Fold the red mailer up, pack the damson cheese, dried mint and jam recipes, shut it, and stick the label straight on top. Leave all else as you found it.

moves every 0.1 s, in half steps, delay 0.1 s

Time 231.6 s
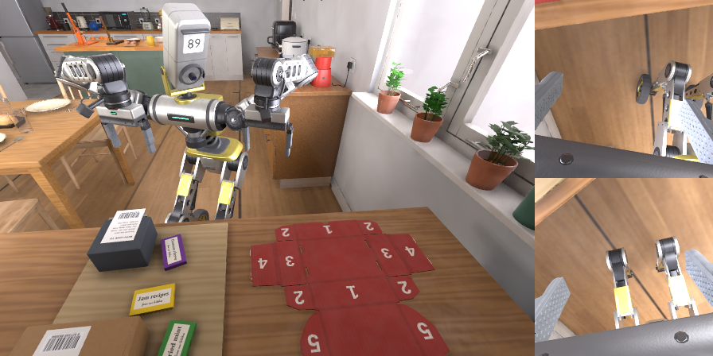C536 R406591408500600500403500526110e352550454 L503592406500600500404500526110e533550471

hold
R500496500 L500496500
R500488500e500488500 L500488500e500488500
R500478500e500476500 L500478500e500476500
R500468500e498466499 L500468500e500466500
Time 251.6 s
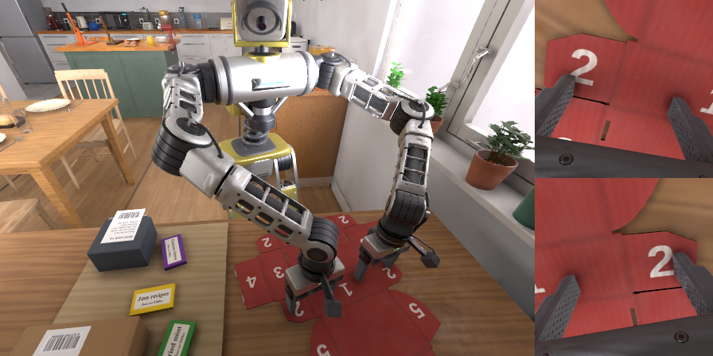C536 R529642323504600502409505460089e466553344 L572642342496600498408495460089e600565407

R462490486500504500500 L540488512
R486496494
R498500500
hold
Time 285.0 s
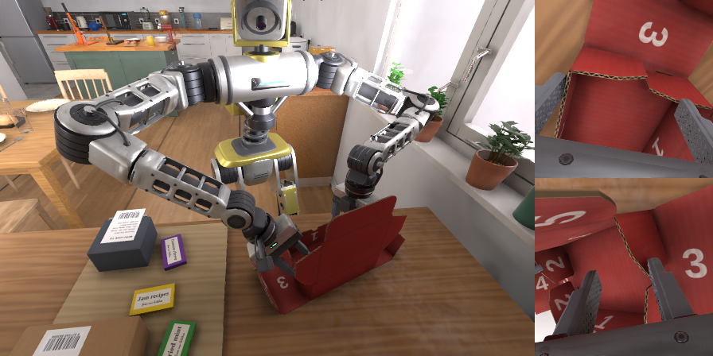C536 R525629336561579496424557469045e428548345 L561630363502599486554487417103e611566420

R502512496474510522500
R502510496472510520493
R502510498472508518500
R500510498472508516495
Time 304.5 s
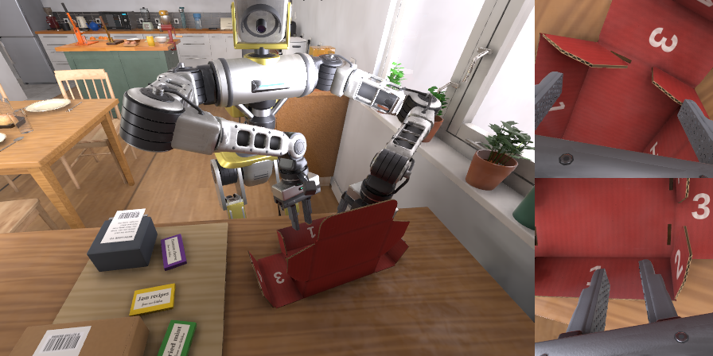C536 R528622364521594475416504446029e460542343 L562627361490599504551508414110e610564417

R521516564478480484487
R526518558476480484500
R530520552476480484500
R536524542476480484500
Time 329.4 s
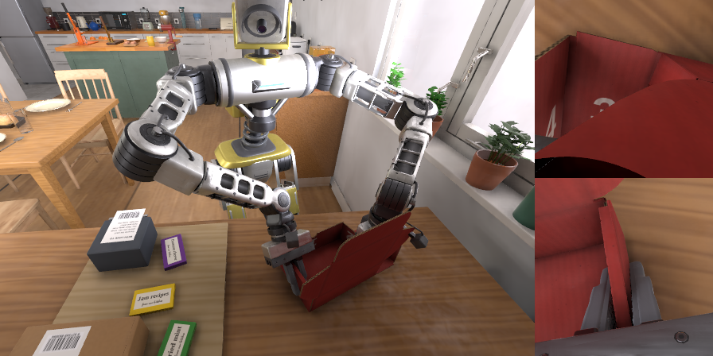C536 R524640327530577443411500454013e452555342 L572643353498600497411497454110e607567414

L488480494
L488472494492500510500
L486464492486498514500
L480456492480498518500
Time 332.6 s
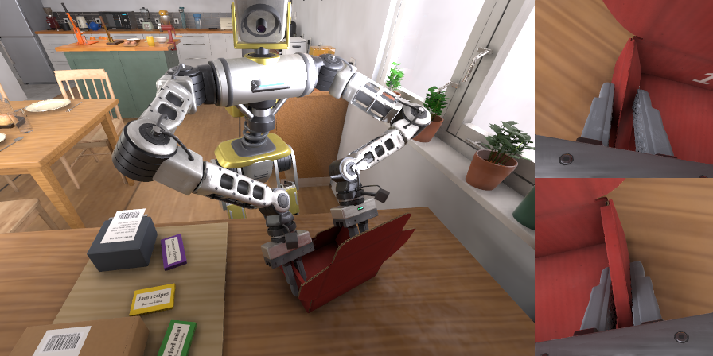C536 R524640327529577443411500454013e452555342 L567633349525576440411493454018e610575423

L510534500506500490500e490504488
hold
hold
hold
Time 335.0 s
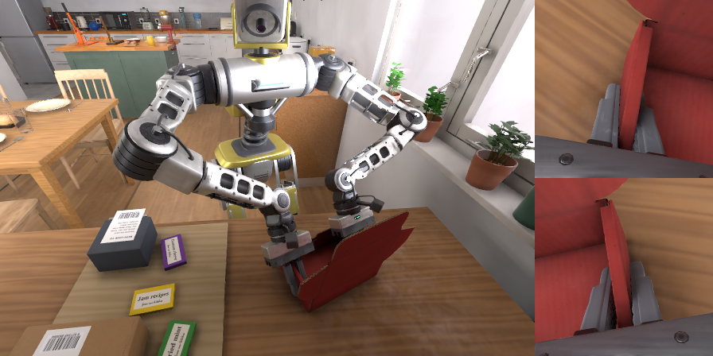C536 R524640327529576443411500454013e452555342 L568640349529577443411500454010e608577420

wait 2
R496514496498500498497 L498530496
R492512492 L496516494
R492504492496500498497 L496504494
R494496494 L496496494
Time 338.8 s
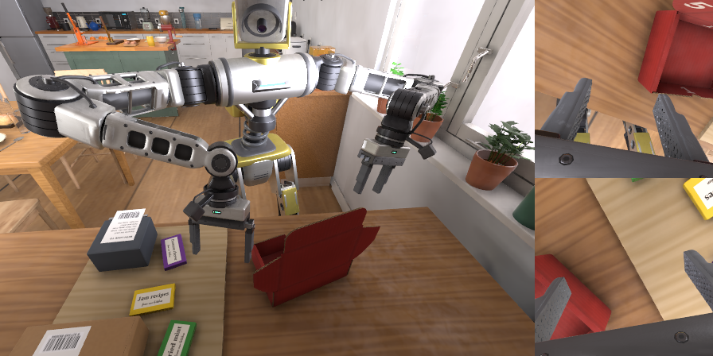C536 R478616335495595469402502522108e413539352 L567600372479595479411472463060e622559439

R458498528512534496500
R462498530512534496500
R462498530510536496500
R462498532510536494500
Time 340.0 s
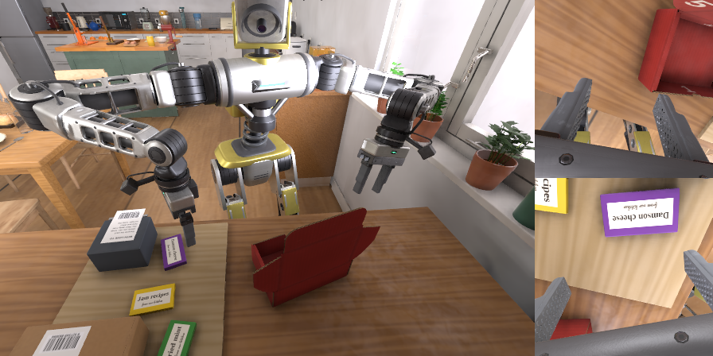C536 R451615354497600497448501585108e387548377 L567601372479596480411473463060e622559439

R476540520504520494500
R488532510502512498500
R496512502
R500500500500500500500
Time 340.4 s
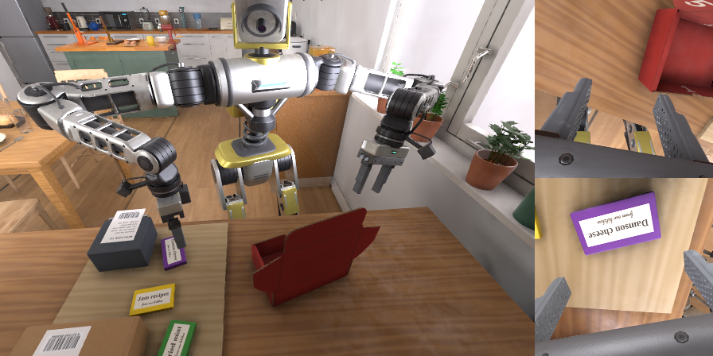C536 R447621358500600500460500592108e382551385 L567601372479596480411473463060e622559439

hold
R500500500
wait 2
L500498502
hold
L500498502
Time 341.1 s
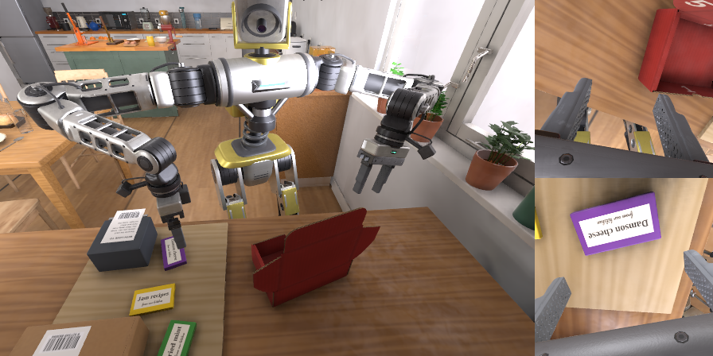C536 R447621358500600500460500592108e382551385 L567600372479596480411473463060e622559439

hold
hold
R484524494
R470548486500498500500
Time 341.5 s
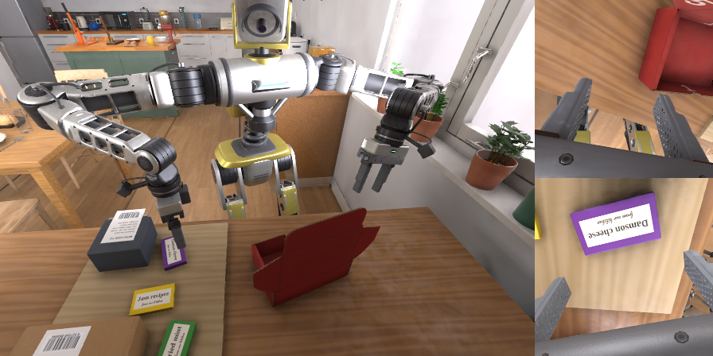C536 R447622358500600500460500591108e382551385 L567600372479596480411473463060e622558440

R466558484
R472554488500498500500
R482550494
R490542496
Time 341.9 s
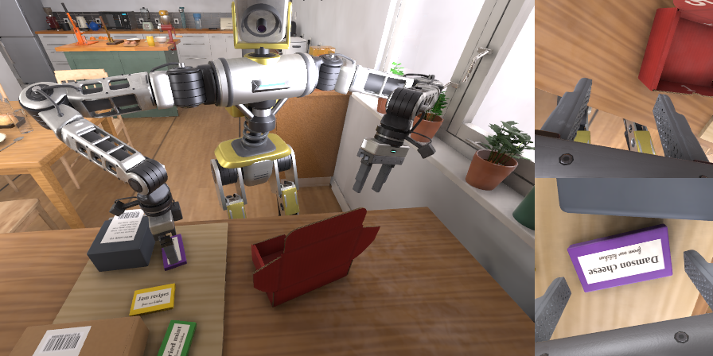C536 R440634355500600500458500591108e381552387 L567600372479596480411473463060e622558440

R496532498
R500522500
R500512500
hold
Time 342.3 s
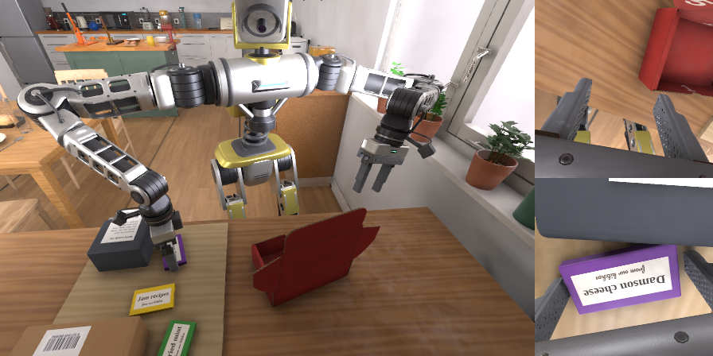C536 R440640355500600500458500591108e383552384 L567600372479596480411473463060e622558440

hold
R502498500500500500497
hold
R500500500500500500497
R500500500
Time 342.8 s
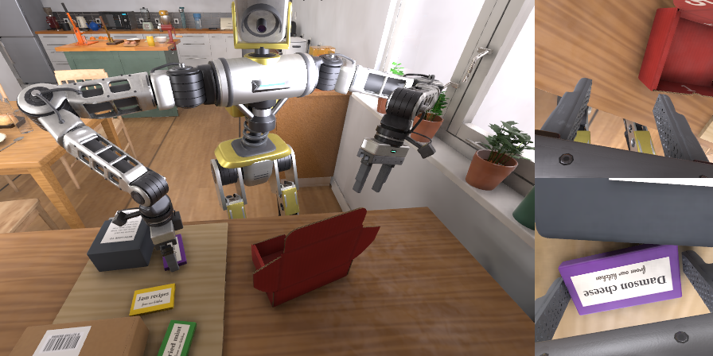C536 R440640355500600500458500591105e383552383 L567600372479596480411473463060e622558440

R500500500500500500497
hold
R500500500500500500497
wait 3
R500476500
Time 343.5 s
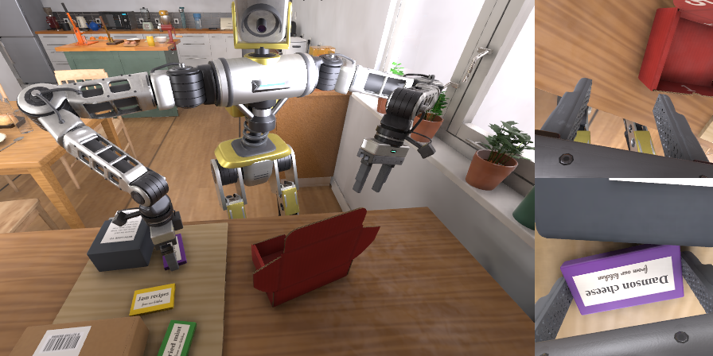C536 R440640355500600500458500591099e383552383 L567600372479596480411473463060e622558440

R500450500
R500424500
R504410498500498500500
R522414488500488500500
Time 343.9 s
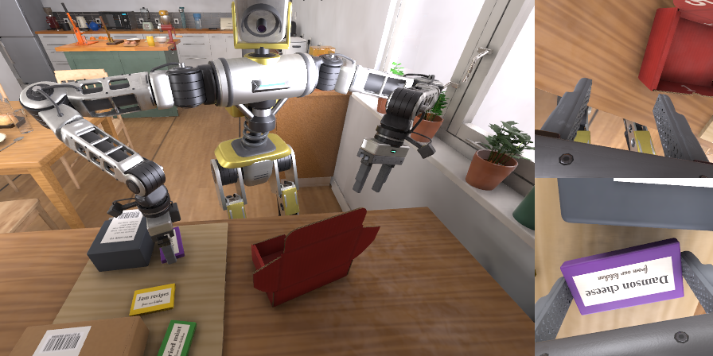C536 R440631355500600500458500591099e381552388 L567600372479596480411473463060e622558440

R542430476500476500500
R558460466500468500500
R566486461500464500500
R570500461500462500500
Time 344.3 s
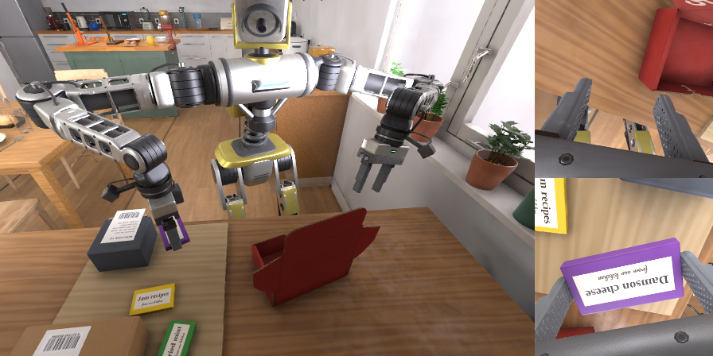C536 R448616350500600500445500584099e384550382 L567600372479596480411473463060e622558440

R570502461500462500500
R568502461500462500500
R568502461500462500500
R568502463500462500500
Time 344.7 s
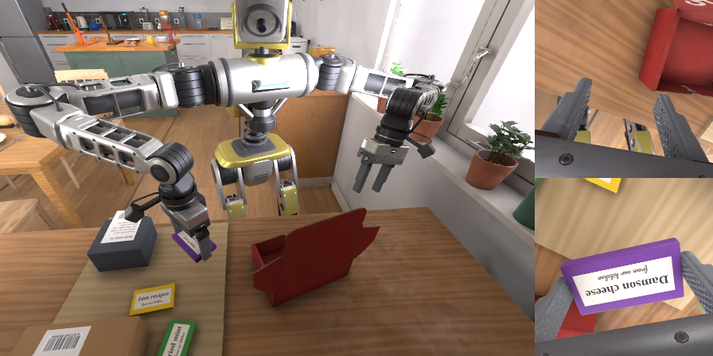C536 R463616341500600500424500564099e396547365 L567600372479596480411473463060e622558440

R570504467500462500500
R570504477500462500500
R572506489500462498500
R572506499498464498500
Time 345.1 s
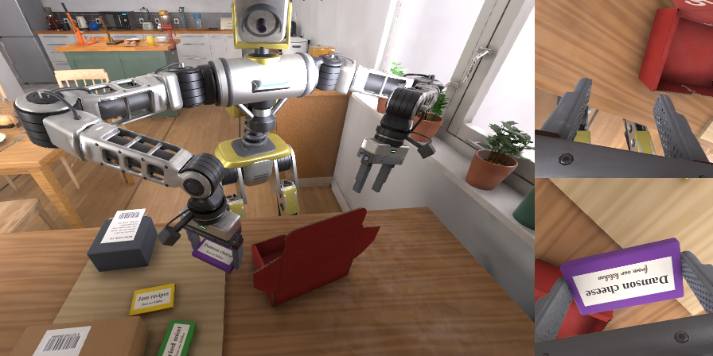C536 R478617335499600501408499540099e411546353 L567600372479596480411473463060e622558440

R574508509498464500500
R576508517500462500500
R576510521500462500500e568498477
R574510521500462500500
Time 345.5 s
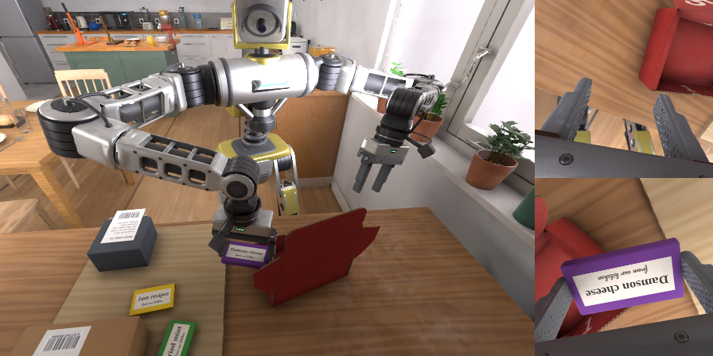C536 R494619336499600500401499512099e425547346 L567600372479596480411473463060e622558440

R576508521500462500500
R576508521500462498500
R576510521500462498500
R576510521500462500500
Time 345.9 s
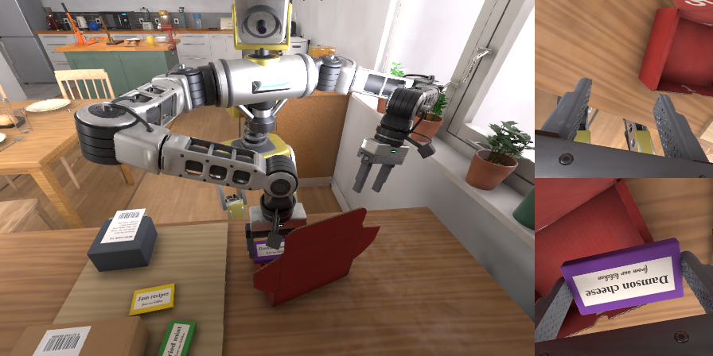C536 R511621341500600500401500484099e441547343 L567600372479596480411473463060e622559439

R570508521500466500500
R542506514500480500500
R514502504
R500500500500498498500
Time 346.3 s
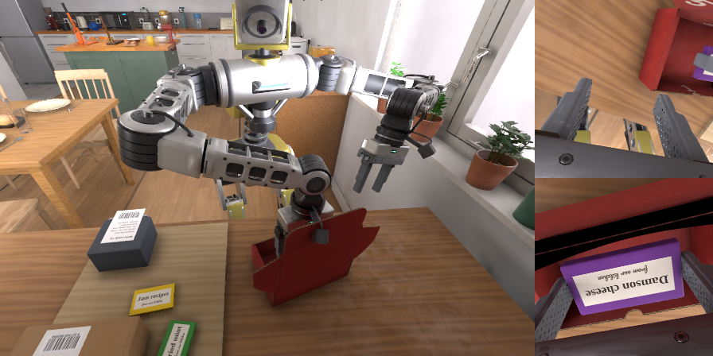C536 R524623344499600500408500462099e455550342 L567600372479596480411473463060e622559439

hold
R500498500
hold
hold
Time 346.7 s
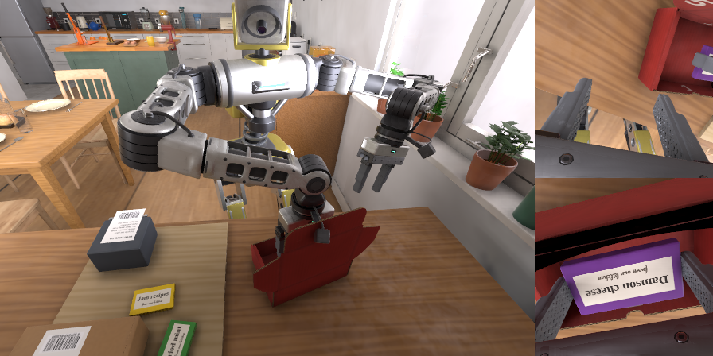C536 R525623345500600500408500460099e455550342 L567600372479596480411473463060e622559439

hold
R500498498
hold
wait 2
R500526500
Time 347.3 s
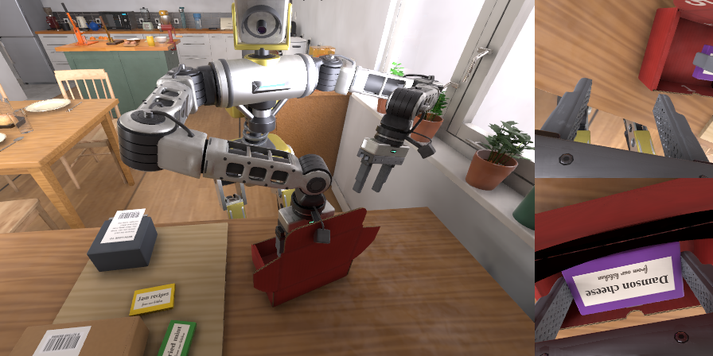C536 R525623344500600500408500460099e455550342 L567600372479596480411473463060e622559439

R500552500
R500564502500502500500
R500560500
R498552500
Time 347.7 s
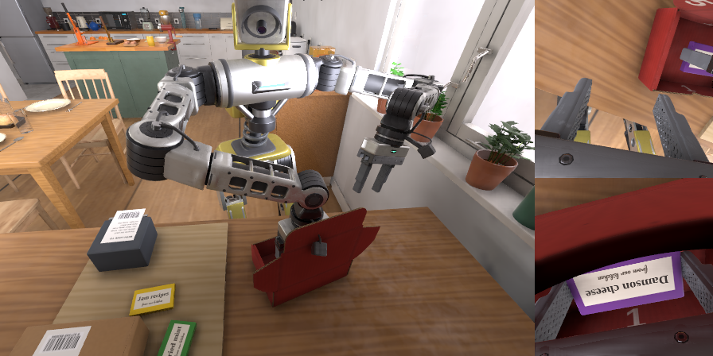C536 R525633344500600500408500461099e456554343 L567600372479596480411473463060e622559439

R500540500
R500528500
R500520500498500500510e508504502
hold
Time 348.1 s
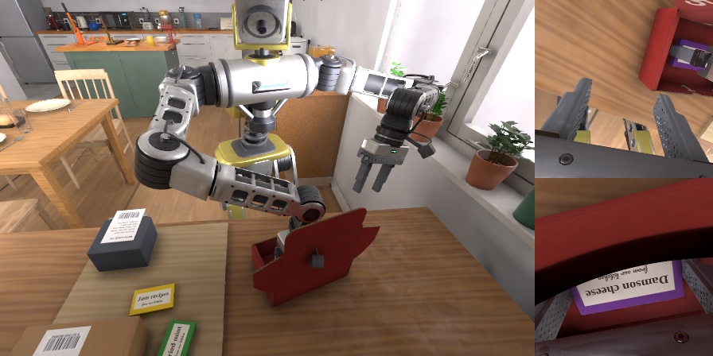C536 R524642344500600500408500461099e457560343 L567600372479596480411473463060e622559439

R500502500500500500500
hold
hold
hold
R500474500
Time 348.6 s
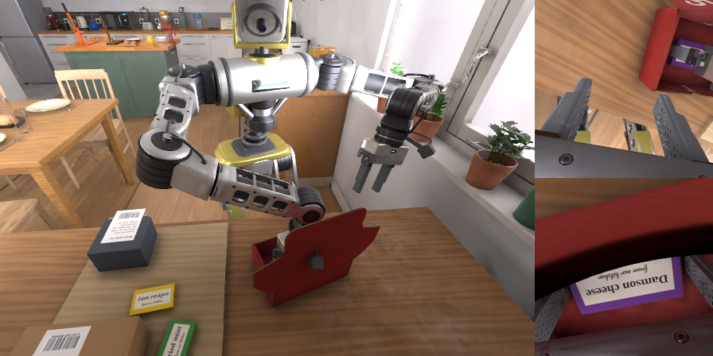C536 R524642344500600500408500461109e458559343 L567600372479596480411473463060e622558440

R500446500
R500424500
R496416500500500500497
R470424492500506500500
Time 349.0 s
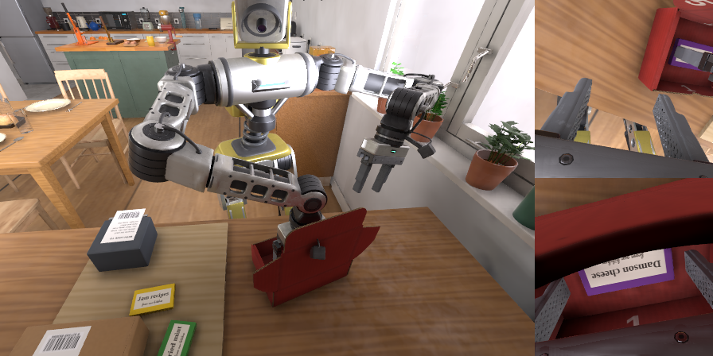C536 R524635344500600500408500461109e456554343 L567600372479596480411473463060e622558440

R442444484502512500497
R420468477502514500500
R408484475500516502497
R404490475500518502500
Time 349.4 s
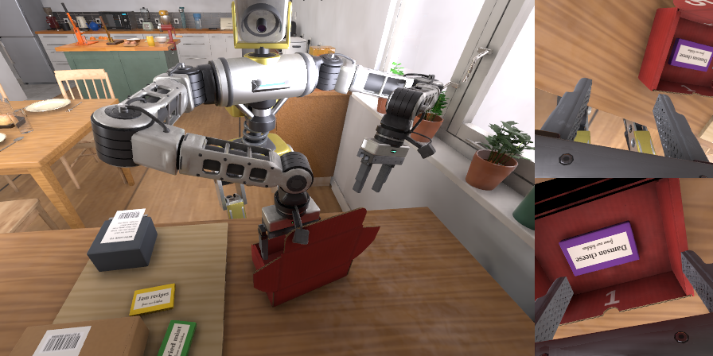C536 R514620341501600500405501468104e443547342 L567600372479596480411473463060e622558440

R404490473500518500497e412490521
R404490473500518500500e414490527
R404492471500518500497e416492533
R410492463500518500500
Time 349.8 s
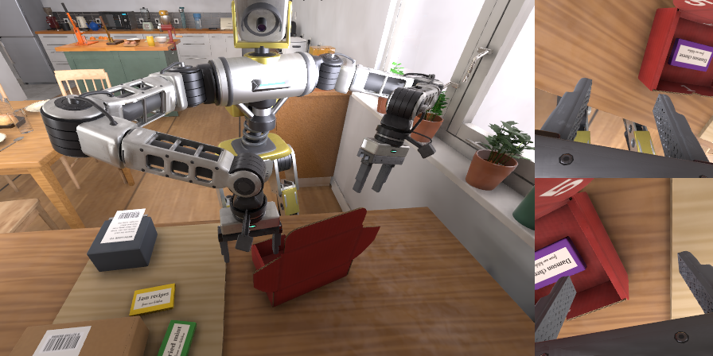C536 R493617336500600500402500481098e423545347 L567600372479596480411473463060e622558440

R416492451500518502497
R424492437500518502500
R433494427500518500497
R437496424500518500500
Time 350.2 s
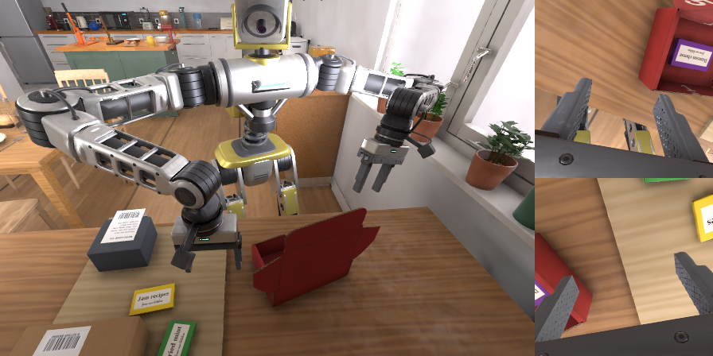C536 R474616325500600500400500494092e410545354 L567600372479596480411473463060e622559440

R441502424500518502497
R452524440500514502500
R468540458500510500497
R482532478
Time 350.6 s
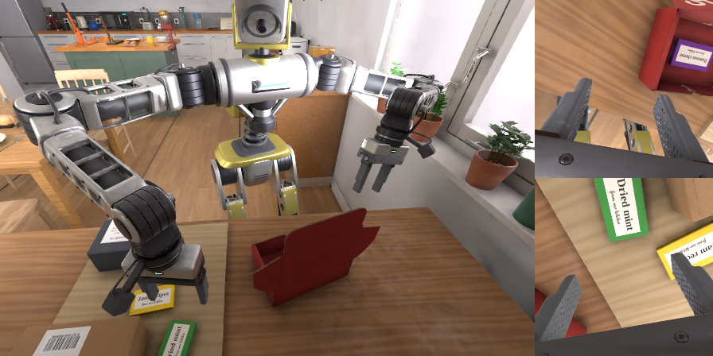C536 R462617310500600500400500507086e408547355 L567600372479596480411473463060e622559440

R494512492498500500497
R500500500
R502498502500500500497
hold
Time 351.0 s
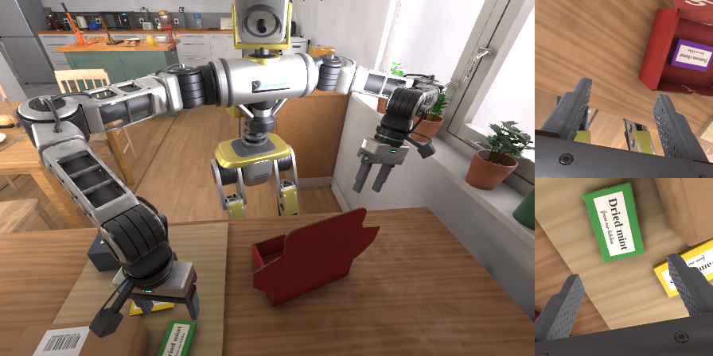C536 R460621307500600500400500509080e408548355 L567600372479596480411473463060e622559440

R500504498500500500497
R498524482
R498546468500500500497
R498556464e532516480
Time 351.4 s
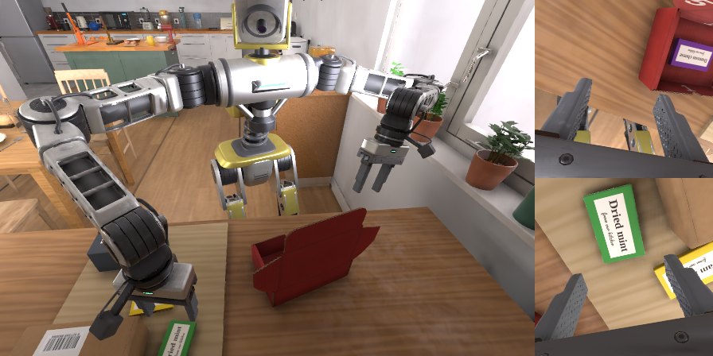C536 R459623306500600500400500509074e409549354 L567600372479596480411473463060e622559440

R498556468500498500497
R498548480
R498544492498500500497
R500534498
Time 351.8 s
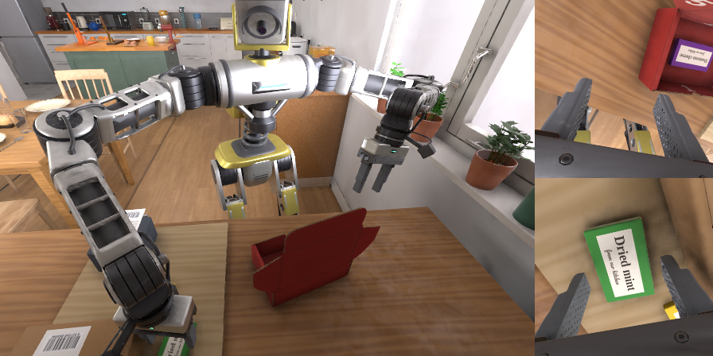C536 R459635299500600501400500508068e416553350 L567600372479596480411473463060e623559439

R500522498
R500510500
hold
hold
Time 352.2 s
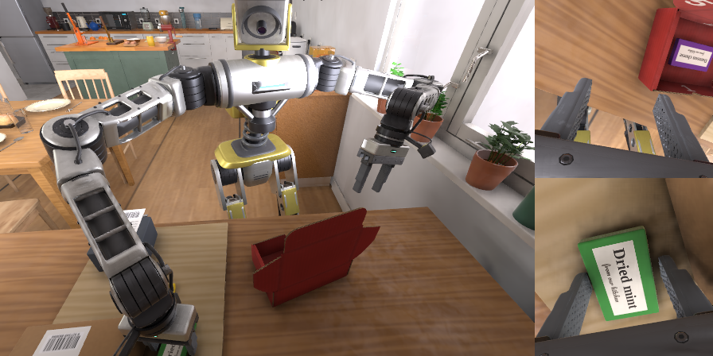C536 R459640299500600500400500508065e417556350 L567600372479596480411473463060e623559439

R500500500500500500497
hold
R500500500500500500497
hold
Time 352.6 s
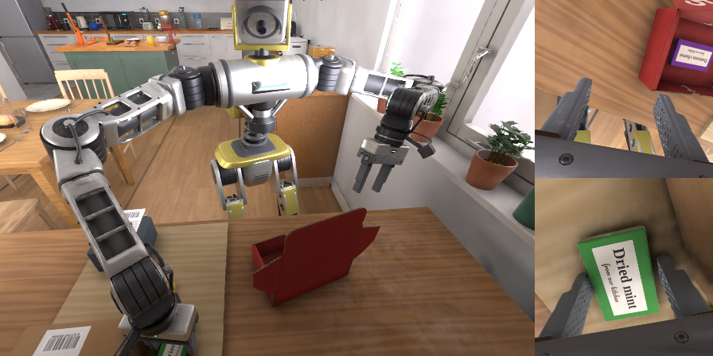C536 R459640299500600500400500508062e417556350 L567600372479596480411473463060e622559439

R500500500500500500497
hold
R500500500500500500497
hold
R500500500500500500497
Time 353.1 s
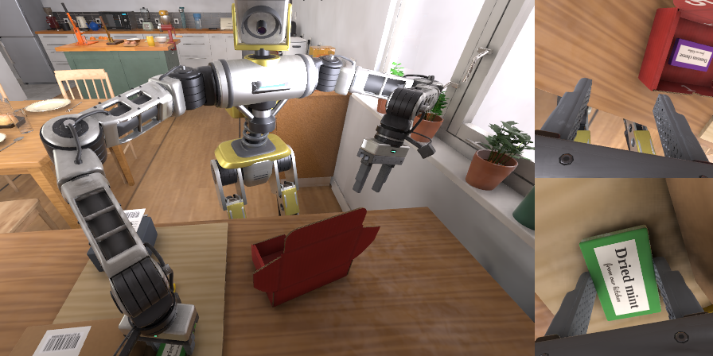C536 R459640299500600500400500508054e417556350 L567600372479596480411473463060e623559439

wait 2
R500478500
R500454500
R500430500
R502418502
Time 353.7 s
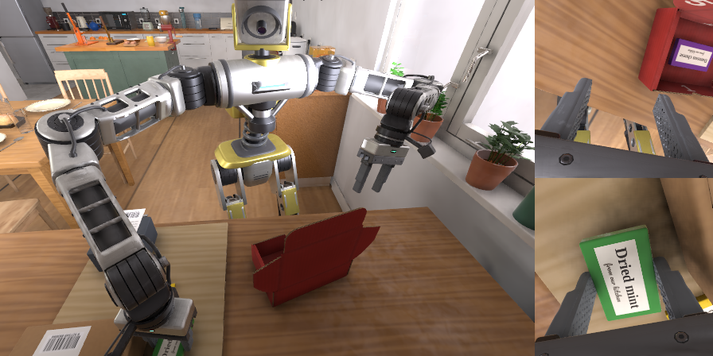C536 R459634299500600500400500508054e416554350 L567600372479596480411473463060e623559439

R510414514502498500500
R522424534502494500500
R536454556500488500500
R545482574500486500500e488484508
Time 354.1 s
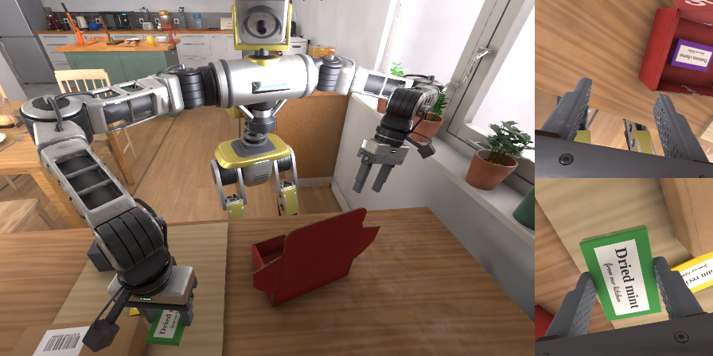C536 R462617304500600500400500505054e412547353 L567600372479596480411473463060e623559439

R549498582500486500500
R553502584500484500500
R555506582502484500500
R559506576502484500500
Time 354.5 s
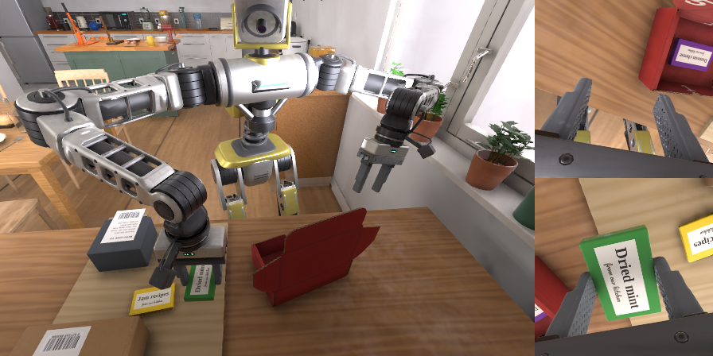C536 R473616322500600499400500493054e410545354 L567600372479596480411473463060e622559439

R568508563502484500500
R576510549500484500500
R580510535500484500500e570498469
R584510527502486500500e574498471
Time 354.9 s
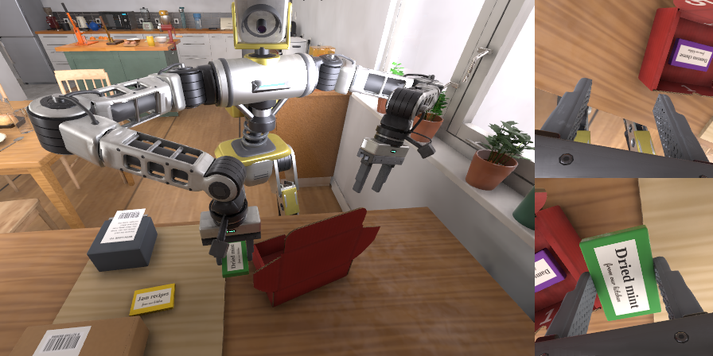C536 R488618334500600500402500482054e418546349 L567600372479596480411473463060e622559440

R586510523500486500500e578500475
R584512523500486500500
R584510523500486500500
R584510523500486498500
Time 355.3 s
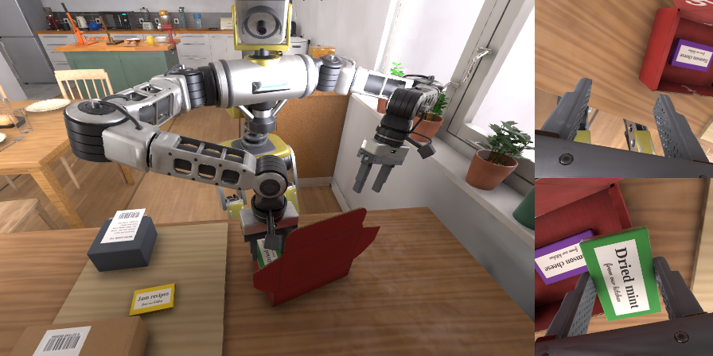C536 R507620339499600500404499471054e435546344 L567600372479596480411473463060e623559439

R584512523500486498500
R578510523500486500500
R550506514
hold
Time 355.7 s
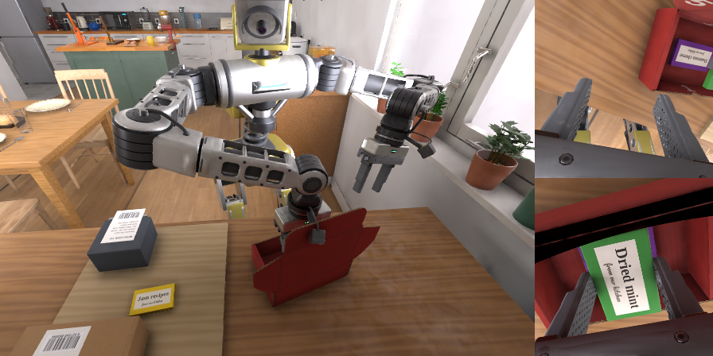C536 R524623344499600500408499461054e453549342 L567600372479596480411473463060e622559439

R500500500500500498500
hold
R500504500
R500530498
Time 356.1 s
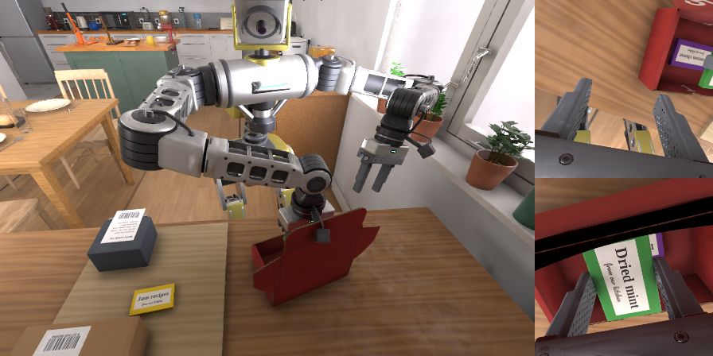C536 R525623345500600500408500461054e455549342 L567600372479596480411473463060e622559439

R498558498
R498566500
R500558500
R500540500
